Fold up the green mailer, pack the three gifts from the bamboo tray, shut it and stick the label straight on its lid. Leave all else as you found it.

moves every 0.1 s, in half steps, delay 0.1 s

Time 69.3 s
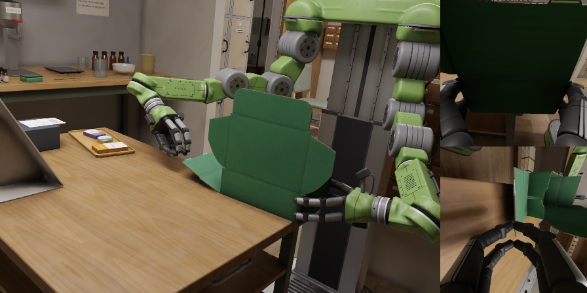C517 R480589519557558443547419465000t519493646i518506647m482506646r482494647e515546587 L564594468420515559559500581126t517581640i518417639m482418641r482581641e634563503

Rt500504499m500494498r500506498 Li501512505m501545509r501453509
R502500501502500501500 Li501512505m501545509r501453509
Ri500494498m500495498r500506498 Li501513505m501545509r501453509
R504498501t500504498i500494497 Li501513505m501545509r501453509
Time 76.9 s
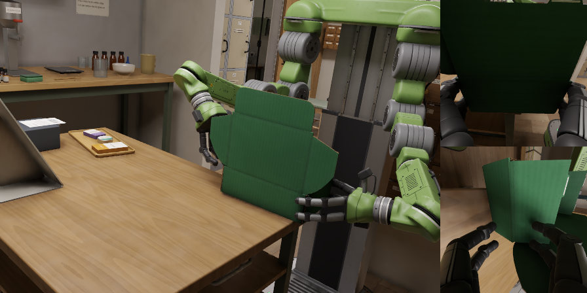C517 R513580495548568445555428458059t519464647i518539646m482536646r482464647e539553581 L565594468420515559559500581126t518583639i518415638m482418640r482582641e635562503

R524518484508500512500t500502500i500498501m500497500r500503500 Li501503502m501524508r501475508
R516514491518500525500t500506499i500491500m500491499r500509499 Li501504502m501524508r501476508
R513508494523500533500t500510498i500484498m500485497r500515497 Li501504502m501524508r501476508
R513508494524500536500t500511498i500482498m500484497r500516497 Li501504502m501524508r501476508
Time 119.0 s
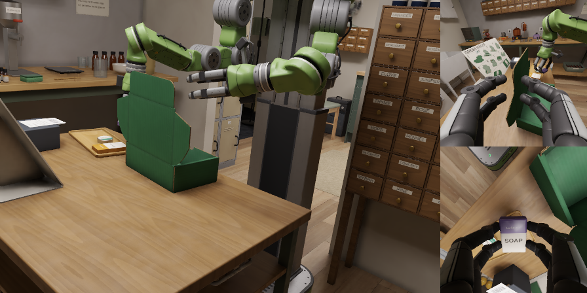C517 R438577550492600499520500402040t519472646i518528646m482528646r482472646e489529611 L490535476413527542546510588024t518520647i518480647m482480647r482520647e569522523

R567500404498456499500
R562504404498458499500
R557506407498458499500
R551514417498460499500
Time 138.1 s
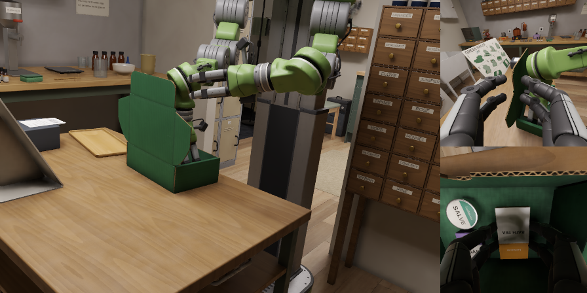C517 R480599504500600500569500428049t518467646i518532646m482532646r482467646e497527579 L490535475413527542546510588024t518520647i518480647m482480647r482520647e569522523

R500500504t500499500i500501500m500501500r500499500
R500500504t500498500i500501500m500501500r500499500
Rt500498500i500502500m500502500r500498500
Rt500495500i500506500m500506500r500495500
Rt500496500m500507500r500495500
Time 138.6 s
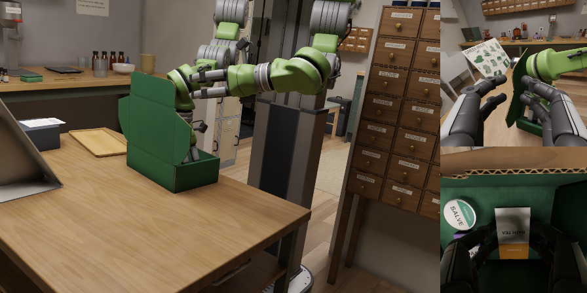C517 R480600504500600500569500427055t518464646i518535646m482535646r482464647e497528579 L490535476413527542546510588024t518520647i518480647m482480647r482520647e569522523

Ri500504500m500507500
Rm500505500
hold
hold
Rm500501500
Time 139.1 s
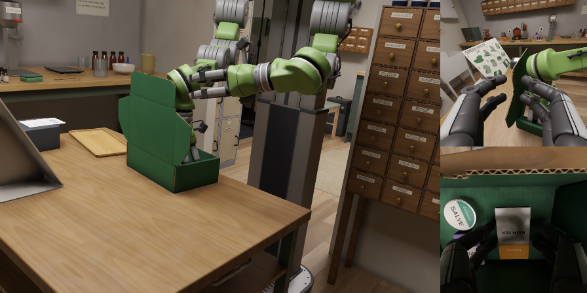C517 R480600504500600500569500427063t518460646i518540646m482542646r482460647e497528579 L490535475413527542546510588024t518520647i518480647m482480647r482520647e569522523

hold
R499498504m500499500
Rm500498500
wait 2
R500460504
R501424509t500501500i500499500m500498500r500501500
R495414517497500497500
R486430529496500494500t500503500i500497500m500497500r500503500
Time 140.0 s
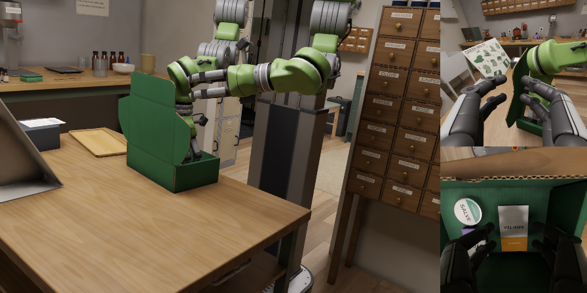C517 R479592504500600500569500428063t518461646i518540646m482540646r482460647e497525580 L490535475413527542546510588024t518520647i518480647m482480647r482520647e569522523

R471454546491500490500t500502500i500497500m500497500r500503500
R459474563484502485500t500507499i500490499m500490499r500510499
R452488576483500483500t500504500i500496500m500496500r500504500
R452490578481500482500t500505500i500495500m500495500r500505500 L493498506t500498500i500501499m500502500r500498500
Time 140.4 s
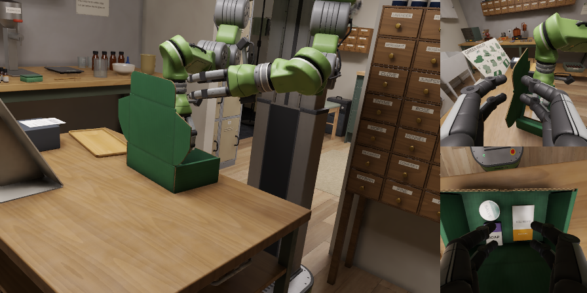C517 R475582512506600493568490428055t518464646i518535646m482536646r482464646e495525590 L490535475413527542546510588024t518520647i518480647m482480647r482520647e569522523

R452490576481500482500t500504501i500496501m500496501r500504501 L470506510501500498500t500496499i500507498m500506498r500494498
R452492576483500483500t500504500r500505500 L444516516t500498500i500503500m500502500r500498500
R451494573483500483500t500505500i500495500m500495500r500505500 L441520528t500498499i500504499m500504499r500496499
R453498569485500483500t500502499i500497499m500497499r500503499e485518548 L454518535t500493498i500509497m500510497r500490497e487508510
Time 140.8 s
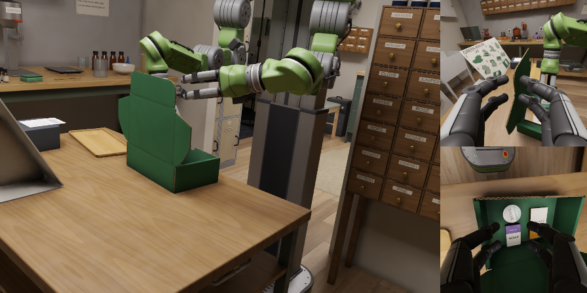C517 R465580527518596479566472430043t518470647i518530647m482530647r482470647e492530607 L484536477414528542546509588017t518517646i518484646m482484646r482516646e566522523

R456508562491500490500t500506499i500490498m500490498r500509498e490510524 L468512537t500497500i500502500m500503500r500498500e489516522
R463518550t500512497i500482495m500482495r500518495 L477508530t500498500i500505499m500504499r500496499
R477522530t500517495i500476492m500476492r500524492 L488506519t500502502i500498502m500497502r500503502
R492522514t500496501i500506502m500506502r500494502 Lt500497501i500502501m500502501r500499501
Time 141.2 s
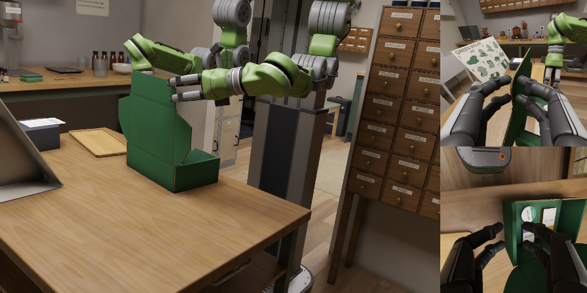C517 R456581539526593472563462433025t518478645i518519645m482520645r482480645e490532615 L476539483414528542546509588009t518513646i518489645m482489645r482512645e563525527

R499522504t500490503 Li500502501r500498501
R499520502 Lt500495500i500504501m500504501r500497501
Ri500508502m500508502 Lt500495500i500504500m500504500r500496500
Ri500505501m500505501 Lt500495500i500505500m500505500r500496500
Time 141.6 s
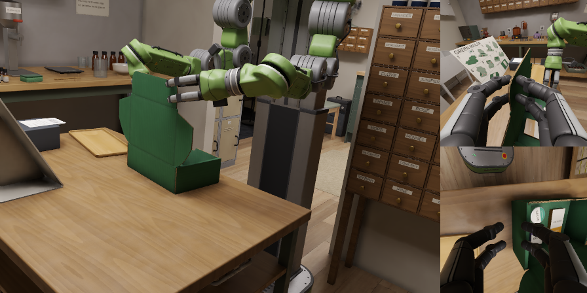C517 R454585541526593472564462433031t518475646i518522646m482522646r482477646e489534616 L476540484414528542546509588004t518510647i518491647m482490646r482510646e563526528

Ri500505501m500505501 Lt501500500i500501500m500501500r500495500
R506508500 Lt500496498i500506497m500506497r500496498
Ri500505502m500504502 L501500503497502501500t500490495i500516492m500515492r500487493
Rm500504502 L506500507486510514500t500484492i500524487m500524487r500479488
